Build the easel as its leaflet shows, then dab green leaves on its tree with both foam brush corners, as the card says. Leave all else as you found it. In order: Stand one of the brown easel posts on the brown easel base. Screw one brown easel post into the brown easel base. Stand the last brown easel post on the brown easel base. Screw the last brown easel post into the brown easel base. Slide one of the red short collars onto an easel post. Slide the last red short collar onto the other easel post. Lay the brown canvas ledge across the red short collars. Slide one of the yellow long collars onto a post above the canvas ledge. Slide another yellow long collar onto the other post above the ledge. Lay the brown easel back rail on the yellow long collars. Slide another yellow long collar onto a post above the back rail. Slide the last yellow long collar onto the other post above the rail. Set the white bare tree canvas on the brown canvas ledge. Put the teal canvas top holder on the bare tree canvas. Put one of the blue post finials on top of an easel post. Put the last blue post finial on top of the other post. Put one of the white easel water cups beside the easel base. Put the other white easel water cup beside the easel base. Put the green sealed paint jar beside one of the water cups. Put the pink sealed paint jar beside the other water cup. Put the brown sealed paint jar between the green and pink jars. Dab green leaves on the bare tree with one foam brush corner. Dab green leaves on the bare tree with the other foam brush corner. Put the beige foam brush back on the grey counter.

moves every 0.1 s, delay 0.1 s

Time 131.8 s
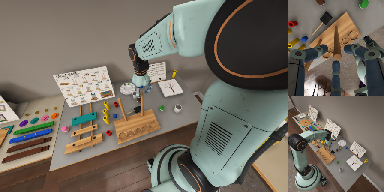C553 R497612344500600500566500425042t500470646i525515646m475514646e537510279 E483553

R493486512500499500500i501500500
R488500510500498501500
R479514511500497501500
R472525513501496502500
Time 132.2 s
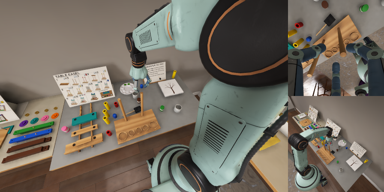C553 R494606349499600500567500426048t500468646i528516646m472516646e536511281 E483553

R465534515501495503500
R461539516501494504500
R458543517501493504500
R459543517501493504500
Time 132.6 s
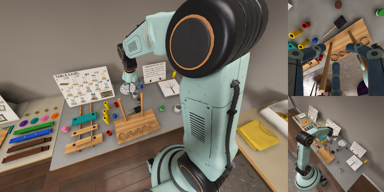C553 R479620356496600500573503432048t500468646i528516646m472516646e526518293 E483553

R459544517501493505500
R459545517501493506500
R460545517501491506500
R460546516501490507500
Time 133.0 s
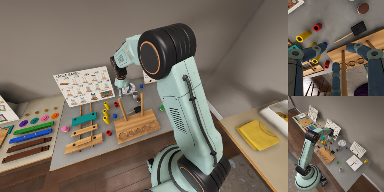C553 R461639363490600499579507440048t500468646i528516646m472516646e513531305 E483553

R460547513501491506500
R463546510502492505500
R470544506502494504500
R478541504502497503500
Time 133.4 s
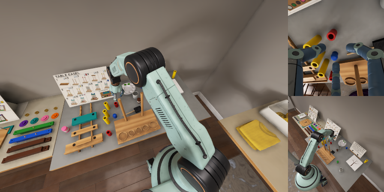C553 R443659369483599498586514452048t500468646i528516646m472516646e501550315 E483553

R488531502
R495522501
R499511500
hold
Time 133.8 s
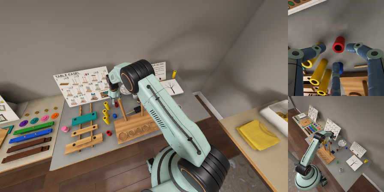C553 R437673370481598499587516454048t500468646i528516646m472516646e496561318 E483553

R500500500
hold
R500501500
R500506499
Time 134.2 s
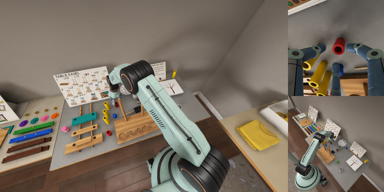C553 R437674370481598499587517454048t500468646i528516646m472516646e496561319 E483553

R500512499
R500517499
R500519500
R500518500
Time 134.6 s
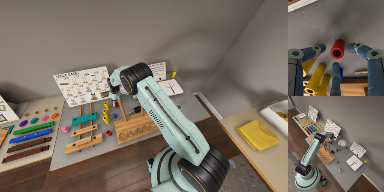C553 R437680370481598499587517454048t500468646i528516646m472516646e495564319 E483553

R500513500
R500506500
R500502500
hold
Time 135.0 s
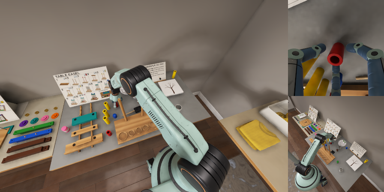C553 R437685370481598499587517454048t500468646i528516646m472516646e494568321 E483553

hold
Rt500504500i496498500m503498500
hold
Rt500504500i496498500m503498500
Rt500504500i496498500m503498500
Rt500504500i496498500m503498500
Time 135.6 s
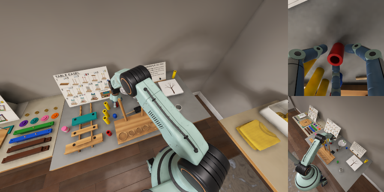C553 R437685370481598499587517454041t500472646i525514646m475514646e494568321 E483553

Rt500504500i496498500m503498500
Rt500504500i496498500m503498500
Rt500504500i496498500m504498500
Rt500504500i496497500
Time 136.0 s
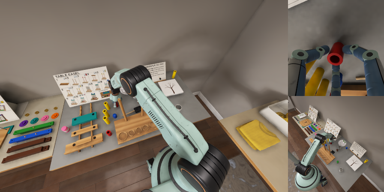C553 R437685370481598499587517454032t500477646i520512647m478512646e494568321 E483553

Rt500501500i499499500m501500500
Rt500503499i495497498m505497498
Rt500507497i491495495m509495496
Rt500508496i489494494m511494495
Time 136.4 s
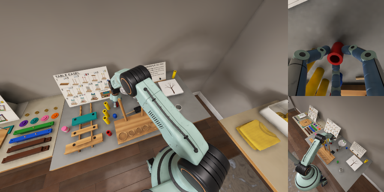C553 R437684370481598499587517454029t500478647i519511647m479512646e494568321 E483553

hold
R500496500
R500488500
R500483500i491494496
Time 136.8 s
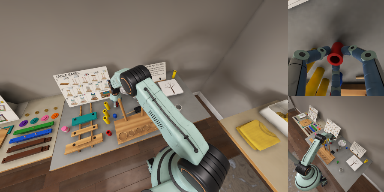C553 R437683370481598499587517454027t500479646i517511646m480511646e494568320 E483553

R500484500
R500488500
hold
hold
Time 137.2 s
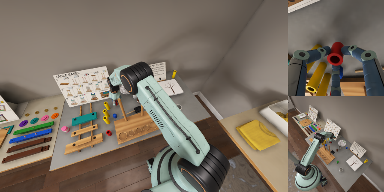C553 R437677370481598499587517454027t500479646i518511646m480511646e495563319 E483553

hold
R501489500500497500500
R504477498499493500500
R510465495499489500500
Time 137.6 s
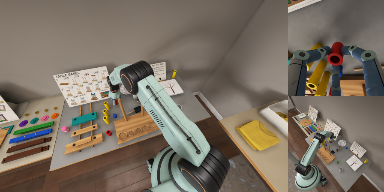C553 R437675370481598499588517456027t500479646i518511646m480511646e496562319 E483553

R517456492500485499500
R525448489500480499500
R531445486499477499500
R534445485499475499500
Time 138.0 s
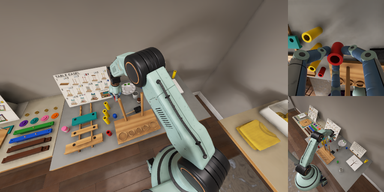C553 R446654365482598494597516481027t500479646i518511646m480511646e502547314 E483553

R535446485499473499500
R536446486499472499500
R537446485499471498500
R539448484499471498500
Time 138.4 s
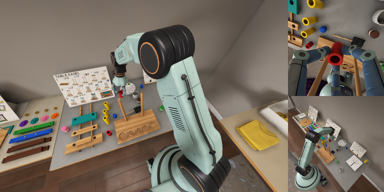C553 R462630359487598488596516521027t500479646i518511646m480511646e514530305 E483553

R541451483499472498500
R545456481499474498500
R548461480499476498500
R546468481499480499500
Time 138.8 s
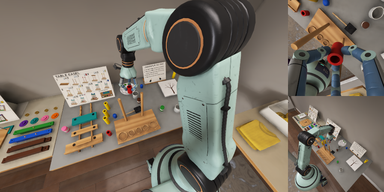C553 R481609351494599485580514558027t500479646i518511646m480511646e526518294 E483553

R541476483499484499500
R531486487499488499500
R520495492499491499500
R509499496
